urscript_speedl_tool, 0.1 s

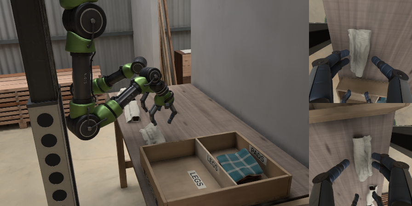R 12 541 1207, -11 99 8, -97 -9 -23, 53, tips 0 -35 145, 12 34 146, -12 34 146. L -33 543 1377, -6 99 -12, 97 8 23, 52, tips 0 35 145, 12 -34 147, -12 -34 147. Base. Camera 685, -2 35 94, 100 4 0

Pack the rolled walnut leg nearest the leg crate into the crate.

speedl(in_tool([-0.045, 0.002, 0.039, 0.07, -0.01, -0.01]), a=5) # right
rq_move(115) # right
set_thumb([0.000, 0.000, 0.000]) # right
set_index([0.000, 0.000, 0.000]) # right
set_middle([0.000, 0.000, 0.000]) # right
speedl(in_tool([-0.001, 0.007, 0.045, -0.08, 0.01, 0.01]), a=5) # left
rq_move(115) # left
set_thumb([0.000, 0.000, 0.000]) # left
set_index([0.000, 0.000, 0.000]) # left
set_middle([0.000, 0.000, 0.000]) # left
set_base([0.000, 0.000, 0.00])
